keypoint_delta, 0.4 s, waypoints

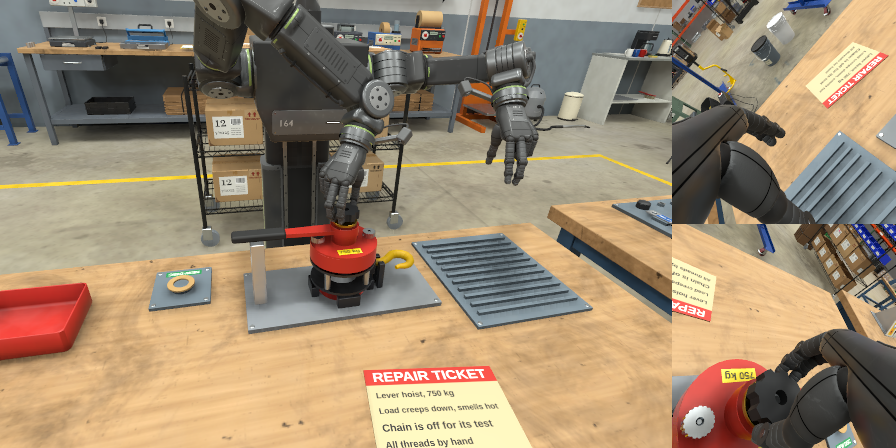R 31 323 632, 0 100 0, -48 0 -88, 46, tips 13 9 105, 20 68 105, 4 67 105, -8 34 53, -18 33 48. L 325 256 702, 0 100 0, -7 0 100, 81, tips 13 11 103, 20 -89 104, 5 -90 105, -9 -33 56, -18 -33 50. Base. Camera 508, 2 49 87, 100 -4 0

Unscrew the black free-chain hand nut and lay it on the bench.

R500500499450499492551500512t500521496i499488498m501489498r500500498l500500497 L499500500501499500501499500t500500500i500500500r500500500l500500500 B500500500
